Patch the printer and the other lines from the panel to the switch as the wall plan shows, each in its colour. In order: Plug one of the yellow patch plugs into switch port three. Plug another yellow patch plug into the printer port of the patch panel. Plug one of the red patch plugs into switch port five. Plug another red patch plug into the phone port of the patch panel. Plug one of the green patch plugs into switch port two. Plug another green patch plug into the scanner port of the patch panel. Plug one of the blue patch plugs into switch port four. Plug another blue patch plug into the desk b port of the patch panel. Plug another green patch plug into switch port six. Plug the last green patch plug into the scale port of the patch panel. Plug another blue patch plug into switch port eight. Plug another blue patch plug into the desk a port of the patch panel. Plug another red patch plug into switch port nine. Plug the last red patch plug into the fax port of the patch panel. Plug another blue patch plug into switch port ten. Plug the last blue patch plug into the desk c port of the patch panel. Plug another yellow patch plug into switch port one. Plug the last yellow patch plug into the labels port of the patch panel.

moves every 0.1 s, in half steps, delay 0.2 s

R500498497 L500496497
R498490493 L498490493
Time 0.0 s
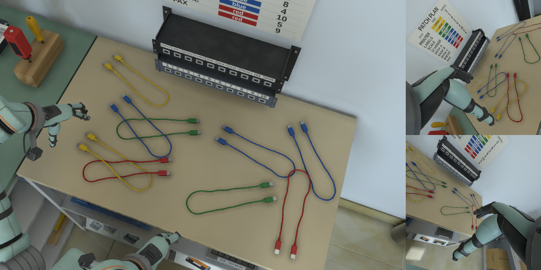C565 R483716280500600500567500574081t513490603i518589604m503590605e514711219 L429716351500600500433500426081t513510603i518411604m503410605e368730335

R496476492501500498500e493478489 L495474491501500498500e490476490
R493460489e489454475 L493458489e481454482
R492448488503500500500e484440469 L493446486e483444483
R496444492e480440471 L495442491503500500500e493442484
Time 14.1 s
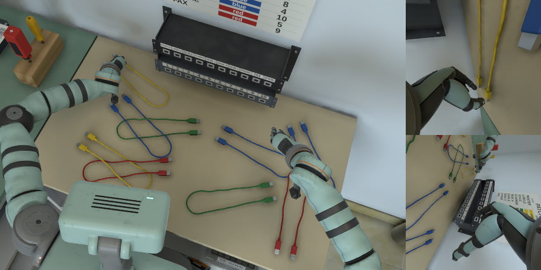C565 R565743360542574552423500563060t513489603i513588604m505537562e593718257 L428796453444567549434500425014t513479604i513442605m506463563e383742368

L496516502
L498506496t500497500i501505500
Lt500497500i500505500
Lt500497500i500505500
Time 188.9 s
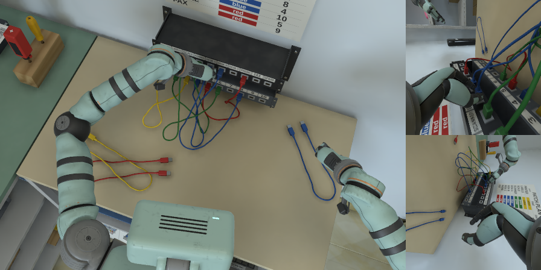C565 R592743351543574552423500564014t513521604i513558605m505536562e624724251 L511752420524572565406499535002t517470604i513449605m506462553e422739363

Lt500473486i506529484
hold
hold
hold
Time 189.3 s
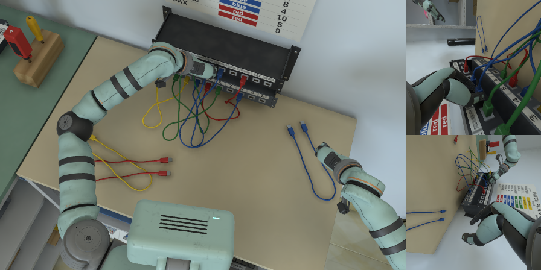C565 R592743351543574552423500564014t513521604i513558605m505536562e624724252 L512752422524572565406499535002t518470603i513449605m506462553e424739364

L502502507t499485495i503516494
L503502503t499500500i500501500
L501502498t500501500i500499500
L498500493i499498500
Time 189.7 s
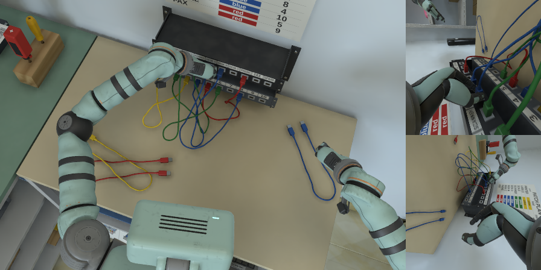C565 R592743351543574552423500564014t513521604i513558605m505536562e624724252 L512752421524572565406499535003t518471604i514449605m506462553e424739364

L496498489t500501500i499498500
L494494482t500501500i499497500
L490484474t498505500i499495500m500501503
L489472470t496506500i500496500
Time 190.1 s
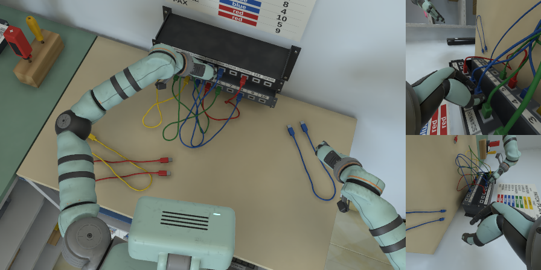C565 R593743352543574552423500564014t513521604i513558605m505536562e624724251 L512753421523572565406499535007t518474604i513447605m506462553e422739363

L489470470t496505500m500501506e487478494
L487470471t497502500
L484470466500504500500m499500505
L479472457501512498500m500501503
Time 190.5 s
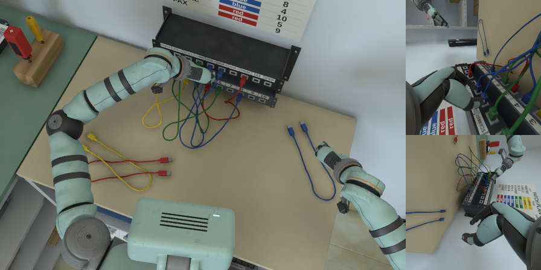C565 R592743352543574552423500564014t513521604i513558605m505536562e624724251 L510748414523572565406499534014t514479604i513442605m506463557e418736362

L464472439500524497500t499500500m500500502
L451480421500536497500m500500502
L438502412501546498500
L430528411501552498500
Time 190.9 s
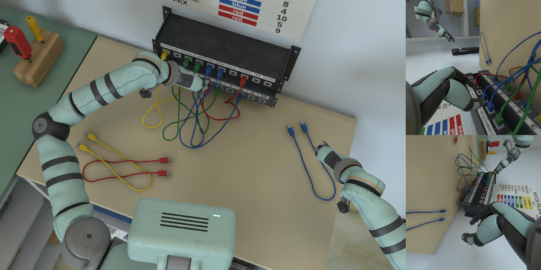C565 R593743352542574552423500563014t513521604i513558605m505536562e624724251 L505743405530571563410500543014t513479604i513442605m505464561e410734359

L431552417501554498500
L435570425501552498500
L439582436500548497500e454542462
L443592443498548499500e463542467
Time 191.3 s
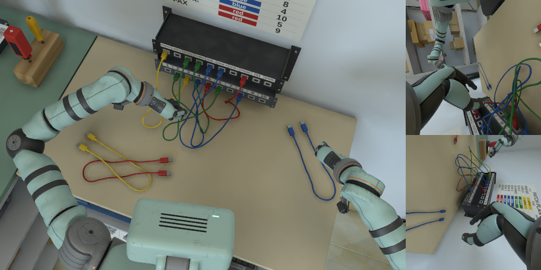C565 R592743352542574552423500563014t513521604i513558605m505536562e624724251 L490750384555569548435499576014t513479604i513442605m505464562e394740350

L450598451498548499500e478548477
L455604457500548497500e490552484
L466604466500542497500
L474598476500536500500
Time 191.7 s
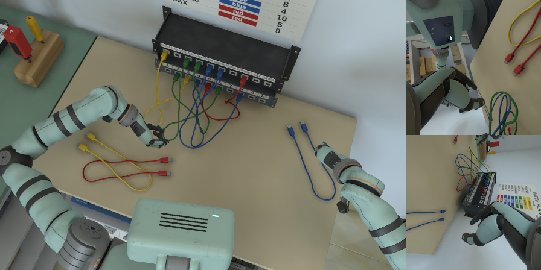C565 R592743352543574552423500563014t513521604i513558605m505536562e624724251 L479771371569568525466500594014t513479604i513442605m505464562e385749342

L483578483500524500500
L490552490500512500500
L497526495
L500506497
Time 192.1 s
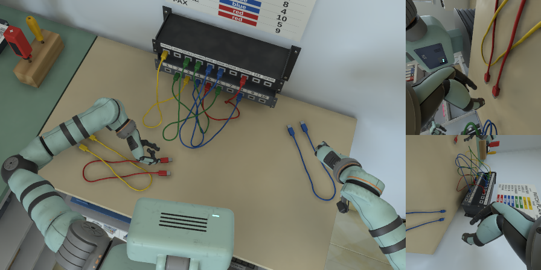C565 R592743352543574552423500564014t513521604i513558605m505536562e624724251 L474791366574566509488501599014t513479604i513442605m505464562e385760340

hold
hold
L506510499
L510522500500502500500
L513526500
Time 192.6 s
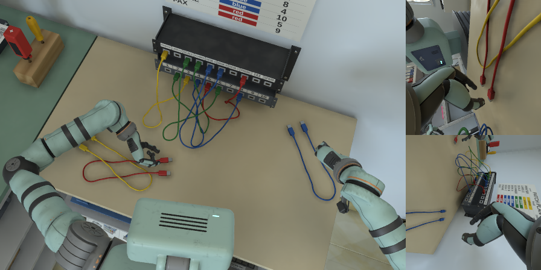C565 R592743352543574552423500564014t513521604i513558605m505536562e624724251 L474793366574567508489500599014t513479604i513442605m505464562e385762339

L511526499t500498500i500503500
L507520498t500496500i500505500
L501514498
L498508499t500496500i500505500
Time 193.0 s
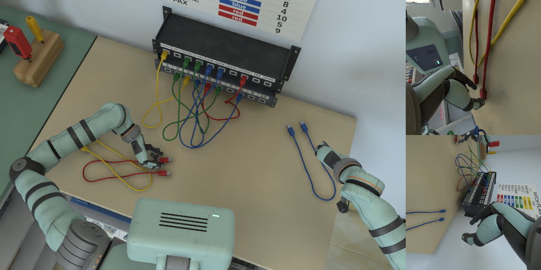C565 R592743352543574552423500564014t513521604i513558605m505536562e624724251 L476799366574566507490500599013t513479604i513443605m505464562e388767340

Lt500497500i500505500
Lt500497500i500505500
L501494496t500496500
L500476487t501498500i501504499
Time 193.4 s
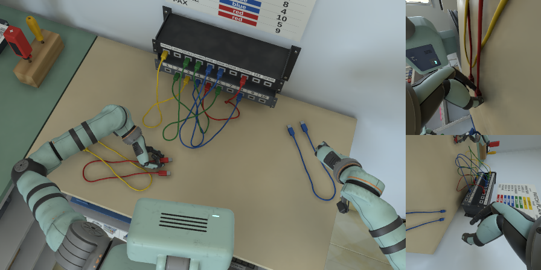C565 R592743352543574552423500564014t513521604i513558605m505536562e624724251 L476802366574566508489500599007t513475604i513448606m505464562e388768340

L502454476500498500500t501493498i502508497m500500498e486470499
L512430463500486500500i501507497m500500497
L524414458499472502500t500494498i500505498
L542412465499460502500t500493498i500506498m500500497
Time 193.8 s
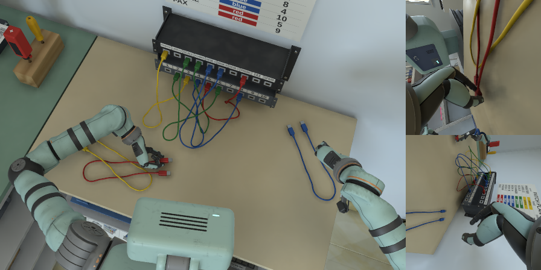C565 R592743352543574552423500564014t513521604i513558605m505536562e624724251 L477797364574567508489500599005t513474605i513450606m505464562e386765340

L560418477500450503500t500492498i501508498m500500497
L574428491499446502500t501491497i502509497
L586436503497444500500t501490497i502510497m500500497
L594446515498444499500t502488496i502511496
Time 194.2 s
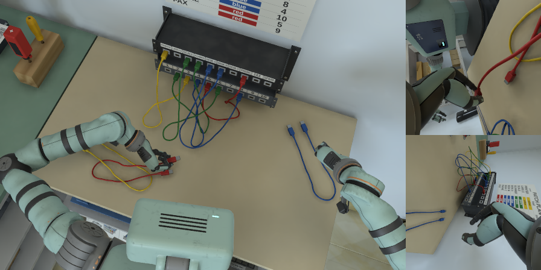C565 R592743351543574552423500564014t513521604i513558605m505536562e624724251 L486779358566569530460499592005t513474604i513450605m505463558e383754339

L600454526498444499500m500500497
L605464540498446499500
L604476553500446500500m500500498
L600492564500452500500
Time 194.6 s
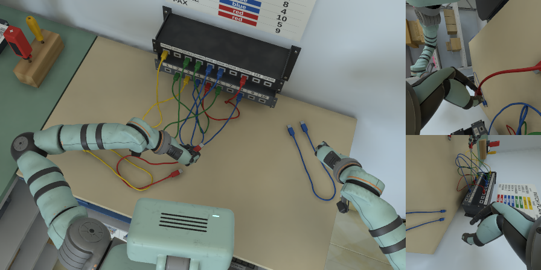C565 R592743352543574552423500564014t513521604i513558605m505536562e624724251 L506768362547571553426500567004t513473604i514451605m505463555e397746352

L592504574501462498500
L582516580501476498500m500499499
L569526586
L557536588
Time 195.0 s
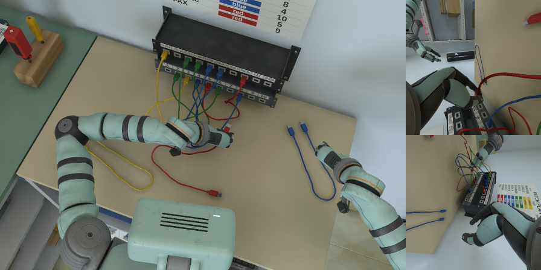C565 R593743352543574552423500564014t513521604i513558605m505536562e624724251 L527767377526572565407500538004t513473604i514451605m505463554e423746363

L546542585
L533536566
L520524545
L508512522
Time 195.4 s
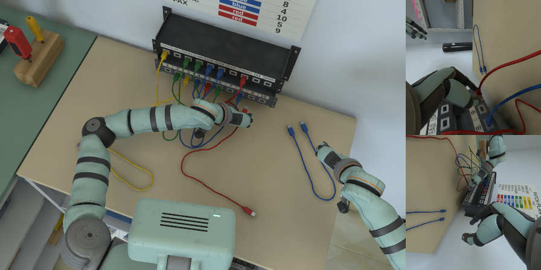C565 R593743352543574552423500564014t513521604i513558605m505536562e624724251 L541774396524572565406500534004t513473604i514451605m505462553e438751365

L501502506
Lt502491497i501509497
L496498499501498498500t501495498i500505498
Lt501496499i500504499m500500501
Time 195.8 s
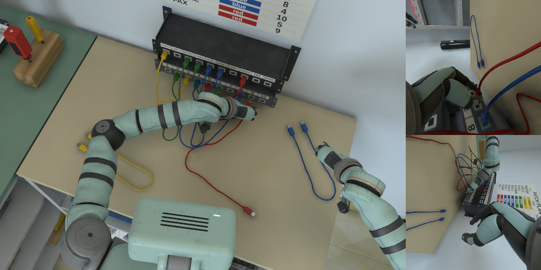C565 R593743352543574552423500564014t513521604i513558605m505536562e624724251 L544778403524571566406500534004t513473604i514451605m505462553e442753364

L498496499
L498496499m500500502
hold
hold
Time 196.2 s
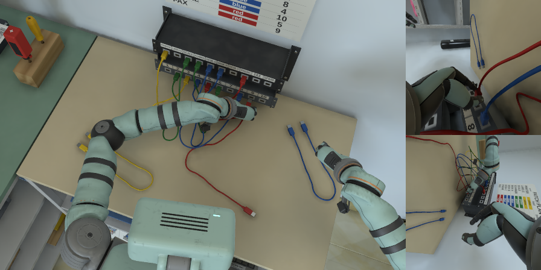C565 R593743352543574552423500564014t513521604i513558605m505536562e624724251 L544778403524571566406501533005t513474604i513450605m505462554e442754364

L496498499
hold
hold
hold
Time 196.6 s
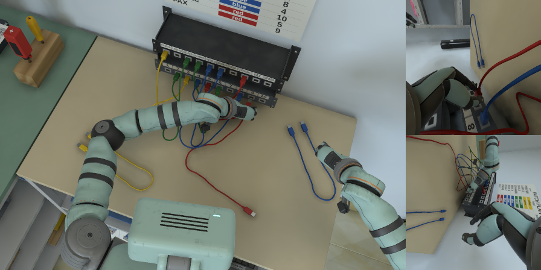C565 R593743352543574552423500564014t513521604i513558605m505536562e624724251 L544778403524571566406500533005t513474604i513450606m506462555e442754364

hold
L499494502493502502500
L501492506487504503500
L502494507
L502496504497500500500
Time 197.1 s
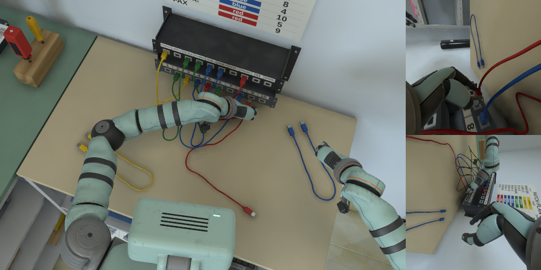C565 R592743352543574552423500564014t513521604i513558605m505536562e624724251 L544778403524572565406501534005t513474604i513450606m506462555e443753364

L499496504
L499496507
L501496506
L501496506
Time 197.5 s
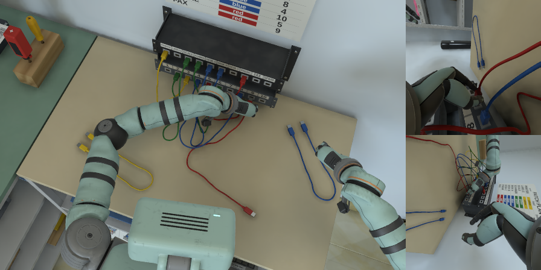C565 R593743352543574552423500564014t513521604i513558605m505536562e624724251 L545778405524575561406501534005t513474604i513450606m506462555e444752364

L499496504
Lt499495499i501505498
Lt499493499i501507498
Lt499492498i501508497m500500499
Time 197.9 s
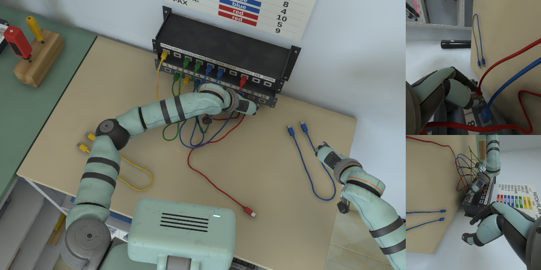C565 R592743351543574552423500564014t513521604i513558605m505536562e624724251 L545778406524575561406501534005t514474604i513450606m506462555e446752364

Lt499488496i502511496
L499498502t501480492i504520491
L497500503t502471486i506528485
Lt502471486i506528484m500500499
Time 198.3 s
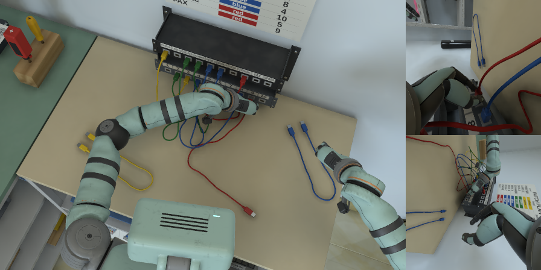C565 R592743351543574552423500564014t513521604i513558605m505536562e624724251 L545778406524575562406501534005t514473604i513451605m506462554e446752364

L496498505i506529484
L496498507
L498498509
L500498510
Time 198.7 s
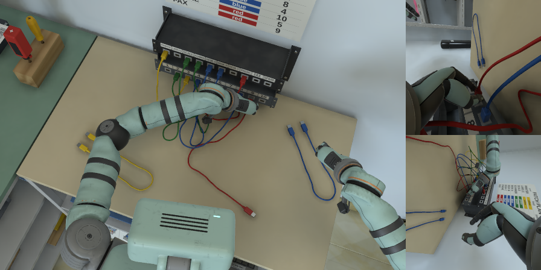C565 R593743351543574552423500564014t513521604i513558605m505536562e624724251 L545778407524575561406501535003t514472604i513451605m506462553e446752364

L500498513t501474488i505528485
L499498517t501475488i505527486
L499500520
L501500521t500476489i505526486
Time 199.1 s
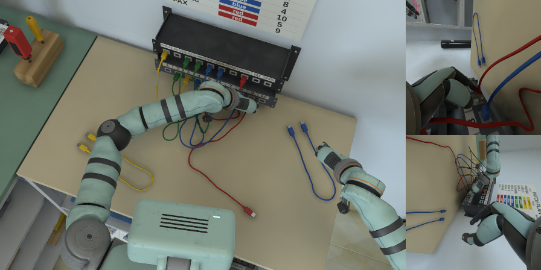C565 R592743351543574552423500564014t513521604i513558605m505536562e624724251 L546778408524575561406501535003t515472604i514451605m506462553e447752364

L502500520t501476489
hold
L499500514t500475489
hold
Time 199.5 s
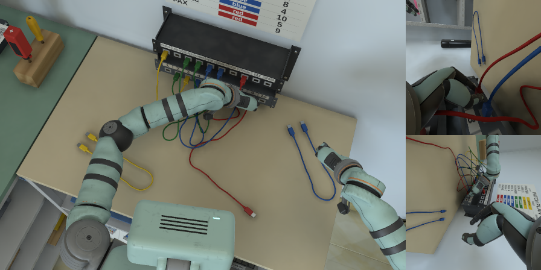C565 R592743351543574552423500564014t513521604i513558605m505536562e624724252 L546778409524575561406501535003t516472604i513451605m506462553e448752364

Lt499475488i505527485
Lt499480492i504521490
L499500507t499493498i501508498
L500500503t499501500i499500500
L498500499500500500500t499501500i499499500
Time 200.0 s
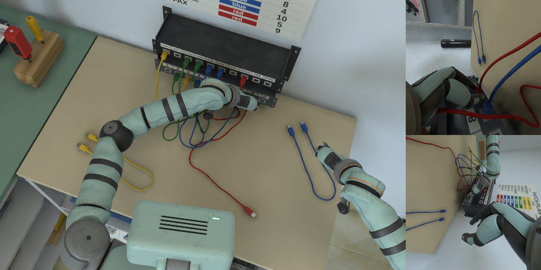C565 R592743351543574552423500564014t513521604i513558605m505536562e624724252 L546777410524575561406501535003t518472604i514450605m506462553e449752364

R497498497500502500500 L498500493t500502500i500498500
R487498487500510500500 L495498488t500502500
R475502477501520498500 L493494484t500505500i500495500m500500501
R459512471500534497500 L489482475t497505500i499495500m500501504
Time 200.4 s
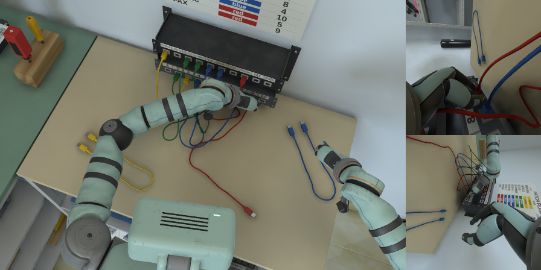C565 R592743352543574551424500565014t513521604i513558605m505536562e624724251 L546778409524575561406501535007t517475604i513448606m506462553e448752364

R447520469500546497500 L487472471m500501503
R438526472503554497500 L486470473t497501501m500501506
R431532474503558497500 L486472473500500500500i500499500
R425538474501558498500 L485482464503500500500m500499503
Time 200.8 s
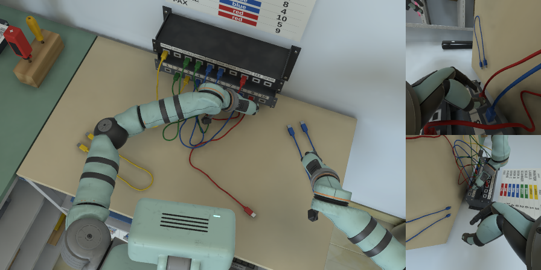C565 R584747345557573536446501584014t513521604i513558605m505536562e623723256 L544774404524575562406501535014t515479604i513443606m506463556e445751365

R419544475500558497500e425446648 L481492451506498499500t499500500m500500502e487500503
R414550476499558494500 L472496425507498498500m500500502e462504499
R414554476498558493500 L461494403507498498500
R420558478498558493500 L447478407503494500500
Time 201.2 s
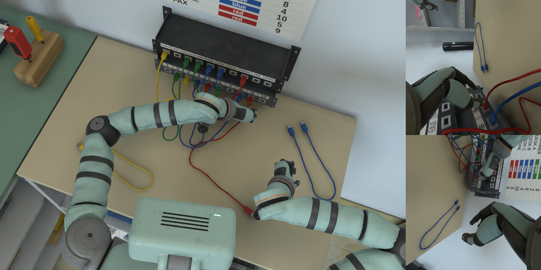C565 R568758339569572509487500599014t513521604i513558605m505536562e614718285 L541771395523573564406500534014t513479605i513442606m506463560e440749365

R427562479499558494500 L435458425500488500500
R437566482500560497500e340472562 L418448458497486500500
R445570485498558499500e360498547 L405444492496486502500
R454574490498550499500e389526540 L399448512496486502500
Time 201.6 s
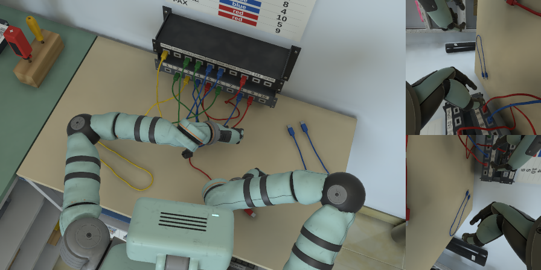C565 R551772333570568477531500595014t513521604i513558605m505536562e579699309 L528765377520571568404501527014t513479605i513442606m506464562e428746364

R465574492500542500500 L396452523496486502500
R479562493499528502500 L395456530497486503500
R489546494500514503500 L397458534497486503500
R497524495502506501500 L398460538497488500500
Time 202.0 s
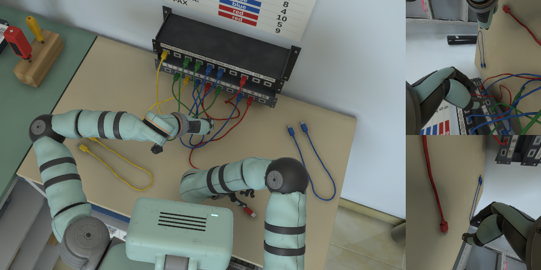C565 R542788331558566453563499577014t513521604i513558605m505536562e552703318 L505755381513572568401501517014t513479605i513442606m506464562e408737358

L397462540499488502500
L399466541499486502500
L408470539497484500500
L430476531497486500500
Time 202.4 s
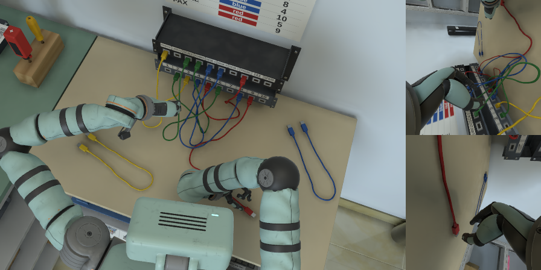C565 R541793330556567450567500574014t513521604i513558605m505536562e548708320 L481747389506573568400501508014t513479605i513442606m506464562e389729345

L457484521499490502500
L480490509
hold
hold
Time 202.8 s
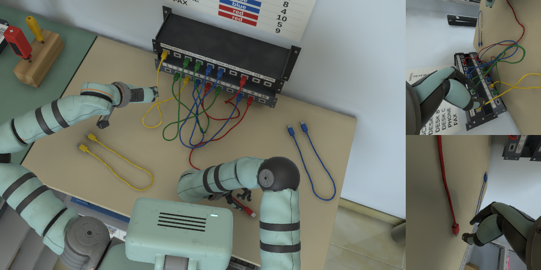C565 R541793330556567450567500575014t513521604i513558605m505536562e549708320 L468744396500574567400501499014t513479605i513442606m506464562e382725335

hold
hold
hold
R505498497 L505496497
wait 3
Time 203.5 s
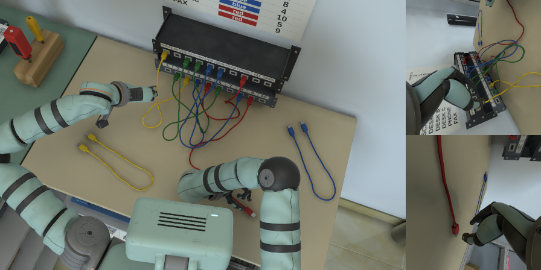C565 R541793330556567451567500575014t513521604i513558605m505536562e549708320 L468743395500574567400500499014t513479605i513442606m506464562e382725335

R505510494
R509522489
R512526489e511528512
R512526489t500501500i500497500
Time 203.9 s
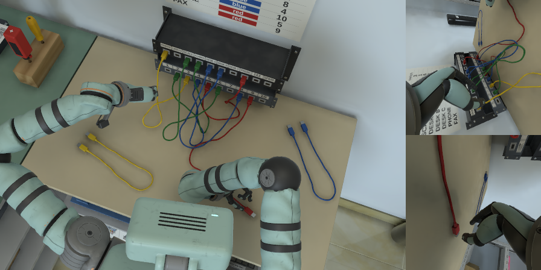C565 R541794330556567451567500575014t513521604i513558605m505536562e549708321 L468743395500574567400500499014t513479605i513442606m506464562e382725335

R508522491t500503500i500495500
R504516495t500504500i500495500
Rt500504500i500494500
R500500497t500504500i501494500
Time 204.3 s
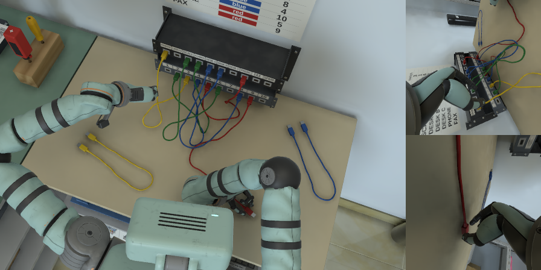C565 R543800328556567450567500575013t513521604i513557605m505536562e550713323 L468743396500574567400500499014t513479605i513442606m506464562e382725335

Rt500504500
R500494497t500502500i500499499
R496474492t501503499i501494498
R491450485500498500500t501508497i502490496m500500498e485450480
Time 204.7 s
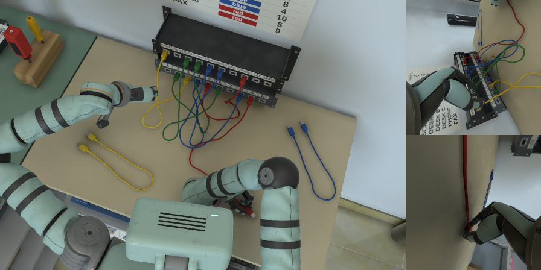C565 R543801328556567451567500575006t513525604i513551606m505536562e550714323 L468743395500574567400500499014t513479605i513442606m506464562e382725335

R485426493500482500500t501512496i502487495m500500497e489432470
R483412504502466501500i502488496
R488416521500454503500m500500497
R492426538499446502500m500500497 L503498497
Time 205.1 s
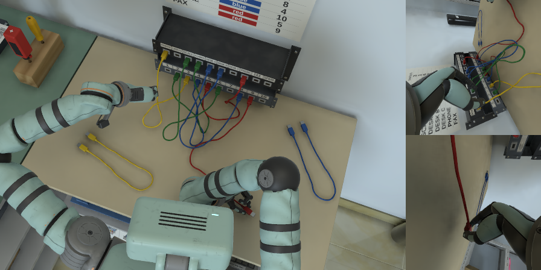C565 R541792327559567454562500579004t513526604i514549605m505536561e548704319 L468744396500575567400500499014t513479605i513442606m506464562e382725335

R494432552500444500500e568488486
R496436559502442501500
R498442566500442503500m500500497
R500444572500442503500
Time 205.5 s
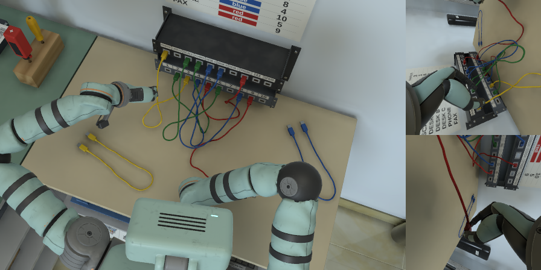C565 R539775336570568480527501596004t513526604i514549605m506537557e558695313 L468743395500574567400500499014t513479605i513442606m506464562e382725335

R502448579502442501500
R506452583502442501500t502511497i501489496m500500498e604598500
R510456586502442501500e593614497
R513460588502442501500e573600490
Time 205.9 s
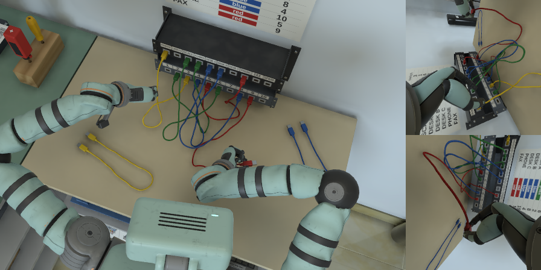C565 R538762353571570512483501598004t513526604i514549605m506537555e580704311 L468743395500574567400500499014t513479605i513442606m506464562e382725335

R514468590502442501500m500501499e554576485
R514474587502442501500e541562485
R515480582500440503500
R516486578500440503500
